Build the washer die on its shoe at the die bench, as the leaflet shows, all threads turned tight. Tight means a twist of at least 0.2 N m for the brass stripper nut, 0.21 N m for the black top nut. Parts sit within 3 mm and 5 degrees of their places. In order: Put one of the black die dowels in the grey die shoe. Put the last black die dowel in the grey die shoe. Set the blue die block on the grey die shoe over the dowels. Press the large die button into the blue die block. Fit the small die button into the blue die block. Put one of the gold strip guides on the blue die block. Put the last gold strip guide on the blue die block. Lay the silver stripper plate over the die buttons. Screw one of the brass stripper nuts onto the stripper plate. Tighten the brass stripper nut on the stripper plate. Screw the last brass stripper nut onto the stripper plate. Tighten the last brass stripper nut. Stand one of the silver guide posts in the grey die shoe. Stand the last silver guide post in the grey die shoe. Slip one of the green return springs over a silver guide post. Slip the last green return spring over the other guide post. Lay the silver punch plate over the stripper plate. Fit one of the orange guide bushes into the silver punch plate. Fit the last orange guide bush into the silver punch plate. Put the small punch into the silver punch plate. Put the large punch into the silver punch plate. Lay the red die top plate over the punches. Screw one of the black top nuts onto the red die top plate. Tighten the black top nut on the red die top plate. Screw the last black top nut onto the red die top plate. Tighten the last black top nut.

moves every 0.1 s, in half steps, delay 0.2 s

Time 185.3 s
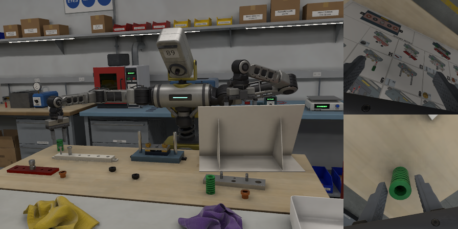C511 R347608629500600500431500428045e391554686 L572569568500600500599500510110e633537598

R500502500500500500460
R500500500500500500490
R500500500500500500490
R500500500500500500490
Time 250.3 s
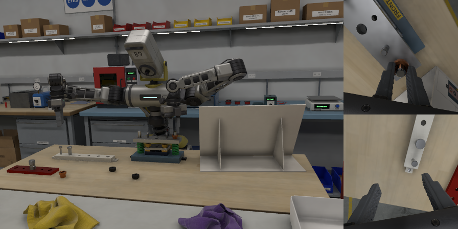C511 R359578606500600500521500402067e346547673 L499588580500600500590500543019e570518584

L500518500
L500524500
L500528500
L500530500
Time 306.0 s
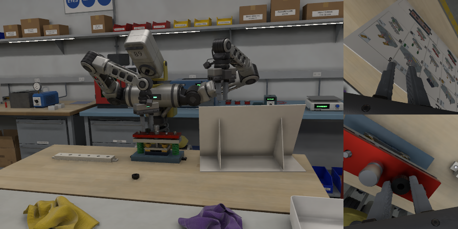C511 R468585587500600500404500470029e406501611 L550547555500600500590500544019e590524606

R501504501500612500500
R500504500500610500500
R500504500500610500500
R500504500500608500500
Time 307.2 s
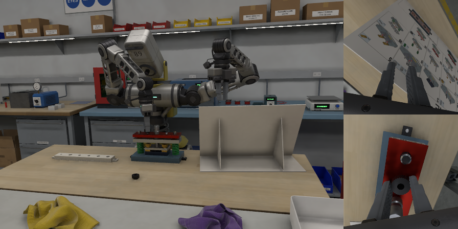C511 R468585587500600500479500598029e420489623 L550547555500600500590500544019e590524606

R500500500500396500500
R500498500500390500500
R500500500500388500500
R500500500500388500500
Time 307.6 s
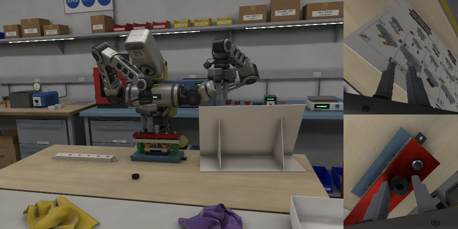C511 R468585588500600500421500562036e412495616 L550547555500600500590500544019e590524606

R500500500500388500500
R500500500500388500500
R500500500500388500500e477532478
R500500500500388500500
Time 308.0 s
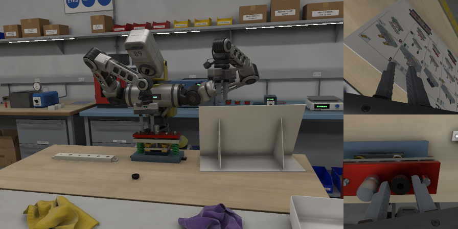C511 R468585587500600500402500481036e404503609 L550547555500600500590500544019e590524606

R500500500500388500500
R500502500500388500500
R500502500500388500500e487532482
R500500500500388500500
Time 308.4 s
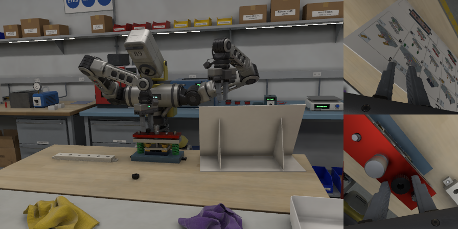C511 R468585587500600500450500414036e400511604 L550547555500600500590500544019e590524606

R500500500500388500500
R500500500500388500500
R500500500501388501500e494528487
R501500501501388501500
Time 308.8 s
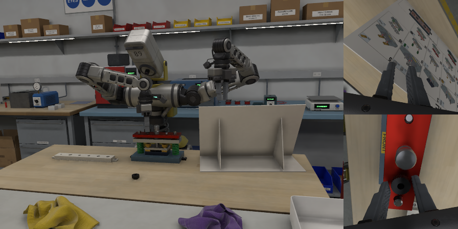C511 R467585587500600499532499405036e397518601 L550547555500600500590500544019e590524606

R501502501500388500500
R500502500500388500500e495526491
R500500500500388500500
R500500500500388500500
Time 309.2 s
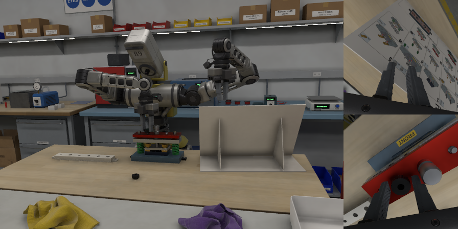C511 R468585588500600500592500462036e396524599 L550547555500600500590500544019e590524606

R500500500500390500500
R500500500500406500500e500516494
R500500500501434501464
R500500500500490500500
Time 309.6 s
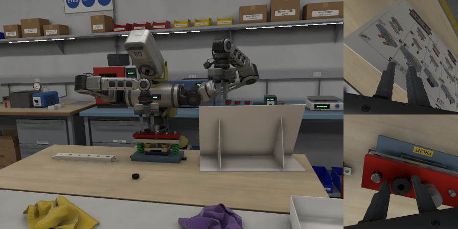C511 R468585588500600500591500542036e396530597 L550547555500600500590500544019e590524606

R500500500500544500500
R500500500500584500500
R500500500500608500500
R500500500500614500500e504470510
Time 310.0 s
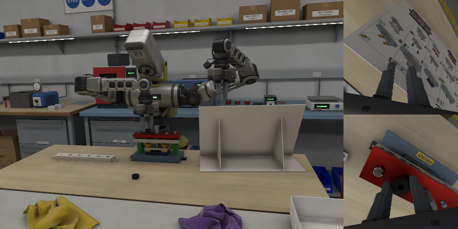C511 R468585588500600500593500537029e396529597 L550547555500600500590500544019e590524606

R500500500500616500500
R499500499500616500500
R499500499500616500500e504468513
R499500499500616500500
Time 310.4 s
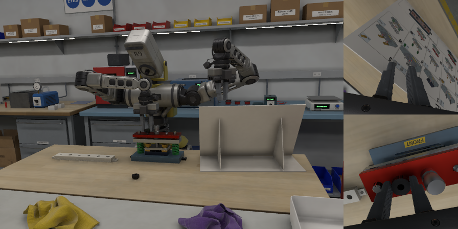C511 R468585588500600500588500453029e397523599 L550547555500600500590500544019e590524606

R499500499500616500500
R497500500500616500500e509466516
R497500500500616500500
R499500501501616501500
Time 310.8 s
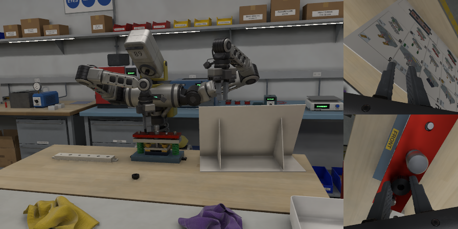C511 R468585587500600500521500402029e398515602 L550547555500600500590500544019e590524606

R499500501501616501500e518462519
R499500501501614501500
R499500501501614501500
R499500501500616500500
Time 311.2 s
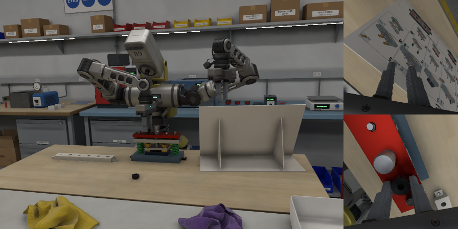C511 R468585587500600500438500422029e402508606 L550547555500600500590500544019e590524606

R499500501500616500500e526460528
R500500503501616501500
R500500503501616501500
R500500503500616500500
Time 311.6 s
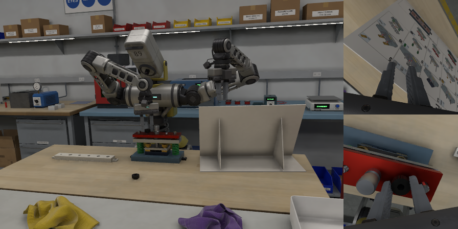C511 R468585587500600500400500498029e407499612 L550547555500600500590500544019e590524606

R500500503500614500500
R500500503500614500500e542468537
R501500501500616500500
R501500501500616500500
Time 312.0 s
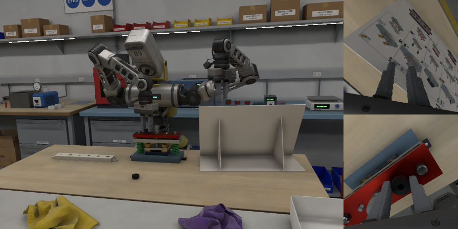C511 R467585587500600500434500575029e415492619 L550547555500600500590500544019e590524606

R501500501500612500500e533484524
R500500500500594500500e516492512
R500500500500572500500e507498505
R500500500500542500500
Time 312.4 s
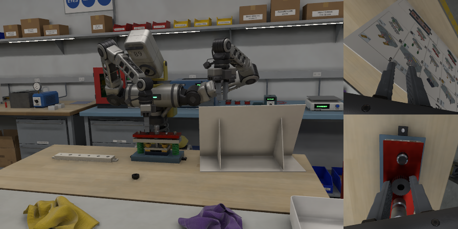C511 R467585587500600500514500599029e422488625 L550547555500600500590500544019e590524606

hold
hold
R500498500500470500510
R500498500500438500507
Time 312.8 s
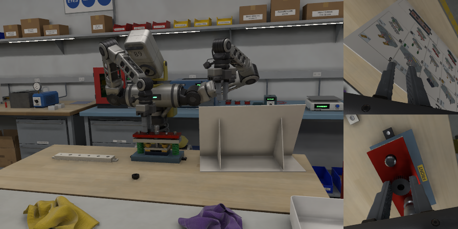C511 R467585587500600500539500592029e423488625 L550547555500600500590500544019e590524606

R500498500500412500500
R500500500500394500500
R501500499500388500500
R500500500500386500500
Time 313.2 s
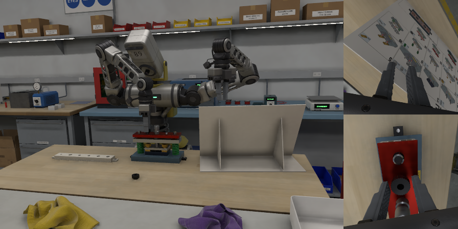C511 R467585588500600500488500599036e415492619 L550547555500600500590500544019e590524606

R500500500500384500500
R500500500500386500500
R500500500500386500500
R500500500500386500500
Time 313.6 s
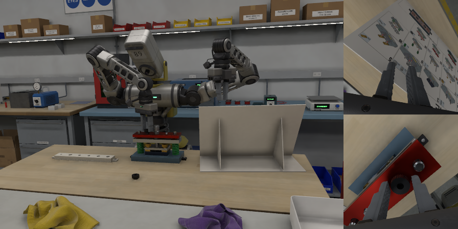C511 R468585588500600500416500554036e407500612 L550547555500600500590500544019e590524606

R500502500500386500500
R500500500500384500500
R500500500500384500500e484532479
R500500500500386500500
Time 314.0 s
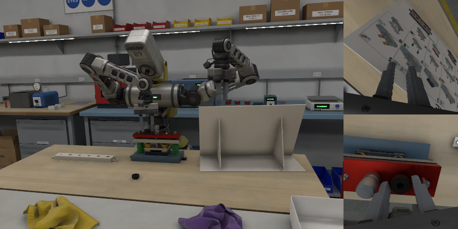C511 R467585587500600500404500471036e401508606 L550547555500600500590500544019e590524606

R500500500500386500500
R500500500500384500500
R500500500500384500500
R500502500500386500500e492528488
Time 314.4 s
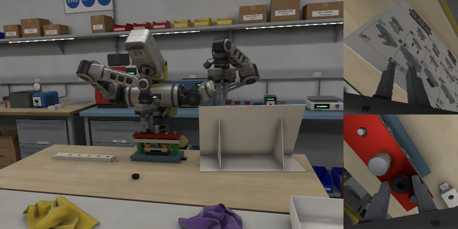C511 R467585587500600500461500408036e398516602 L550547555500600500590500544019e590524606

R500502500500386500500
R501500501500384500500
R500500500500384500500
R500500500500386500500
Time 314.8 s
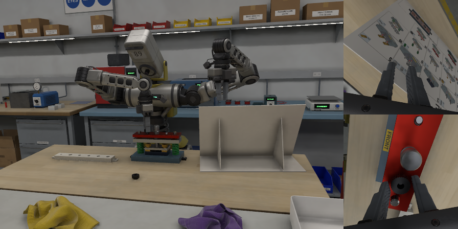C511 R468585587500600500546500411036e397523599 L550547555500600500590500544019e590524606

R500500500500386500500e499522493
R500500500500384500500
R500500500500384500500
R500500500500388500500
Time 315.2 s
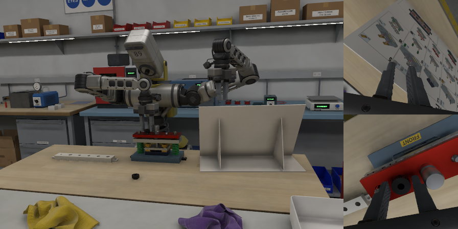C511 R468585587500600500598500478036e396529597 L550547555500600500590500544019e590524606

R500500500500404500500
R500500500499432501464e503506497
R500500500499488501500
R500500500500544500500
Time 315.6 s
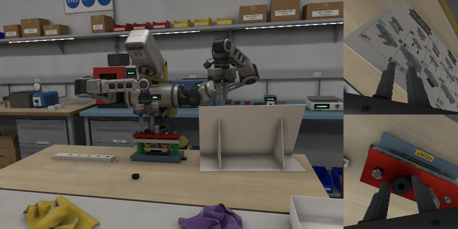C511 R468585588500600500585499552033e396533596 L550547555500600500590500544019e590524606

R500500500500586500500
R500500500500608500500
R500500500500614500500e502472509
R500500500500616500500
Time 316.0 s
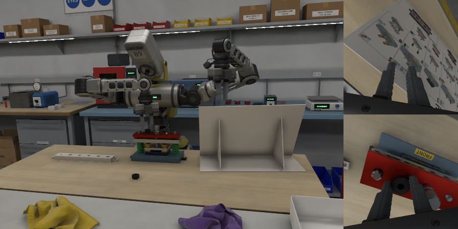C511 R468585588500600500599500515028e396530597 L550547555500600500590500544019e590524606

R500500500500616500500
R500500500500616500500e504470510
R500500500500616500500
R500500500500616500500
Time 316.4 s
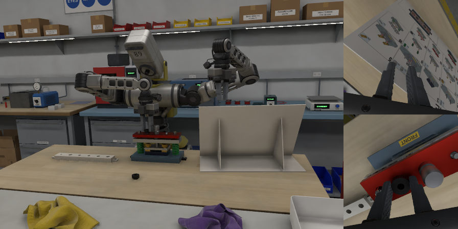C511 R468585587500600500575500434028e397524599 L550547555500600500590500544019e590524606

R499500501500616500500
R499500501500614500500e506466516
R499500501500614500500
R499500501500616500500
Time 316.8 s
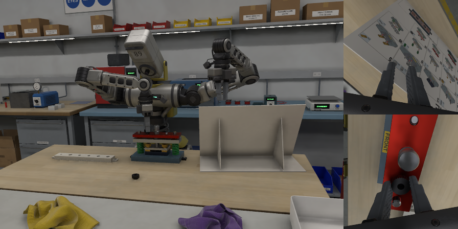C511 R468585587500600500497500400028e398517601 L550547555500600500590500544019e590524606

R499500501501616501500
R499500501501616501500e518460519
R499500501500616500500
R499500501500616500500
